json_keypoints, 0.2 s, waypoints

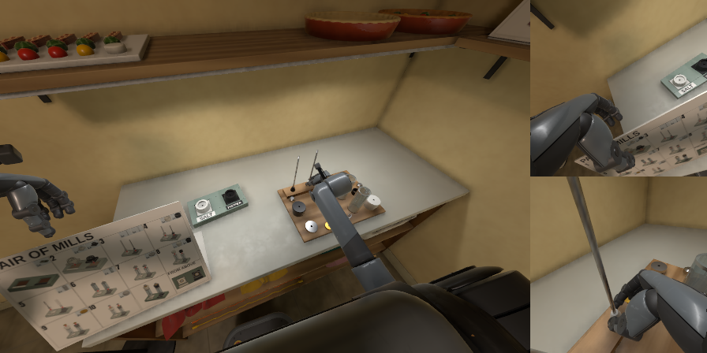R 587 -373 61, 49 41 -77, 48 -86 -16, 5, tips 17 28 123, 24 55 125, 6 45 64, -14 42 57. L 434 356 338, -34 -9 -94, -90 -26 35, 59, tips 17 -9 124, 27 -85 125, 6 -85 125, -16 -85 121. Base. Head -16 47. Camera 127 -22 676, 66 -19 -73, -28 -96 0
{"right": {"points": [528.9, -422.7, 153.8, 581.5, -362.4, 63.5, 593.4, -384.0, 59.5], "thumb": [16.5, 28.4, 123.4], "index": [24.2, 55.2, 124.7], "middle": [5.6, 44.7, 63.7], "ring": [-13.5, 42.3, 57.0]}, "left": {"points": [474.2, 365.9, 450.1, 397.9, 345.3, 351.5, 469.4, 366.0, 323.8], "thumb": [16.6, -8.8, 123.9], "index": [27.0, -84.5, 124.8], "middle": [5.6, -84.9, 124.7], "ring": [-16.0, -85.0, 120.7]}, "base": [0.0, 0.0, 0.000], "head": [-0.280, 0.820]}

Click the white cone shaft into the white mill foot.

{"right": {"points": [522.3, -415.6, 169.0, 575.9, -357.3, 78.3, 585.5, -374.5, 75.2], "thumb": [18.3, 36.3, 121.7], "index": [23.2, 47.2, 121.9], "middle": [5.6, 44.7, 63.6], "ring": [-13.4, 42.4, 56.9]}, "left": {"points": [473.9, 366.1, 450.2, 397.5, 345.4, 351.6, 469.4, 366.2, 323.8], "thumb": [16.7, -8.5, 123.8], "index": [27.1, -84.7, 124.8], "middle": [5.6, -85.1, 124.7], "ring": [-16.1, -85.2, 120.7]}, "base": [0.1, 0.0, 0.000]}
